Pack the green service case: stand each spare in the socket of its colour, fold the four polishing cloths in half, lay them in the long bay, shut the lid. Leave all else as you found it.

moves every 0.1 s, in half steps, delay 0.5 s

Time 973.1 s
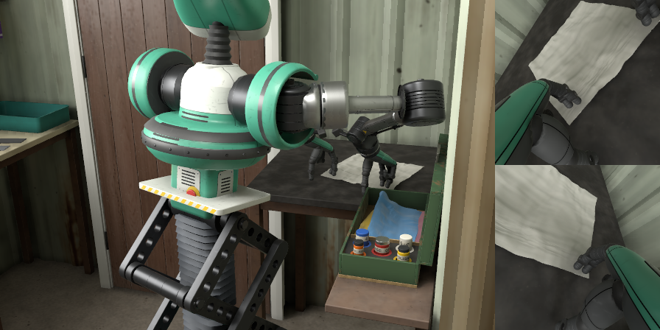C520 R594672662497600497578504563078t515499624i524590625m506594625r490540566l479539559e598585574 L556672694496600497418495442074t515496624i523408627m506406625r490460566l479461559e454634694

R524496525500488500500l500500501 L524494525500492500500m500501500
R524494525500490500500r500500501l500500501 L524496523500492500500
R524496525502490500500i500501500 L524496523500492500500
R523496527502490500500 L524494523500490500500
R524496525500490500500 L524494525500490500500
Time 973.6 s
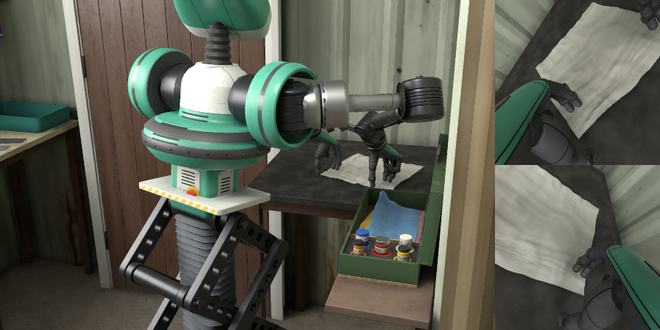C520 R599669668496600496572505569058t515511625i524584625m506584625r490540565l479539559e598584576 L561669699496600497422495437061t515490624i523414625m506414625r490460566l479461559e459632694

R524496525500490500500 L524496525502492500500
R525496527500488500500 L524496525502492500500
R524496525500488500500 L522496524500492500500
R522496526500490500500 L524494523500492500500
R522496526500492500500e494494528 L522496526500494500500
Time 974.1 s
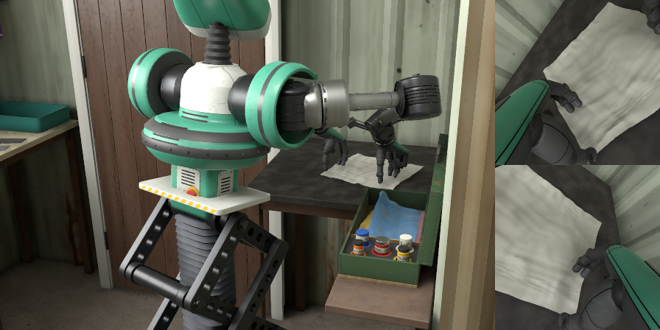C520 R605668675496600496565505576061t515509625i524585625m506585625r490541566l479539560e598584580 L568668705496600496427494431061t515491624i523414625m506415625r490460566l479461559e466630693

R523498527500494500500e494500526 L522500526500496500500
R523500527502496500500e494506526 L520502526
R521506528 L522504526
R523504527 L521502528
R521504528 L520504526
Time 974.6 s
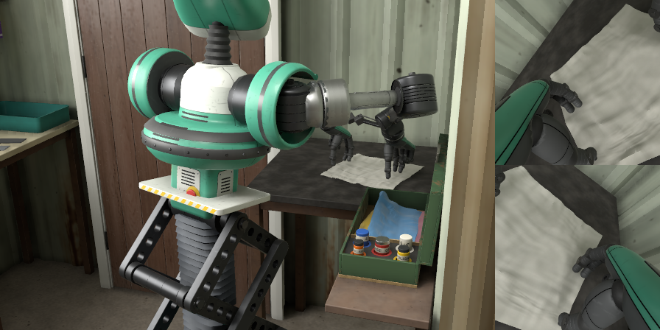C520 R611667682496600495557506582061t515509625i524585625m506585625r490541566l479539560e597584585 L574667712496600496432494427061t515491624i523414625m506415625r490460566l479461559e473627692

R521502528 L520504526
R521504528 L520504526
R523504527 L521502528
R521506528 L520504526
R519508526 L520508522e527472492
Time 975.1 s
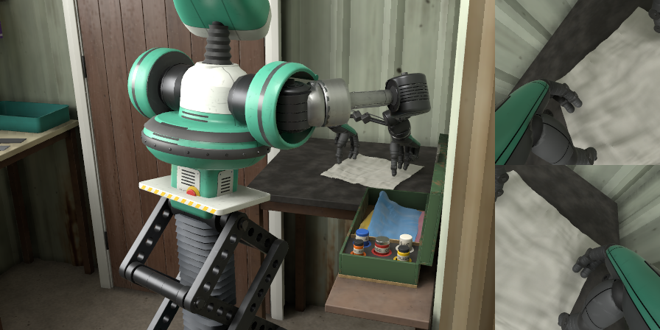C520 R617668688496600495555506583061t515509625i524585625m506585625r490541566l479539560e595585592 L579668718495600495433493426061t515491624i523414625m506415625r490460566l479461559e480622690

R518510523 L517512519e525472492
R511514514 L510514514e517480494
R505518505 L503516505e509492494
R500516500 L499514502e503496497
R500510500 L500510500e502498500
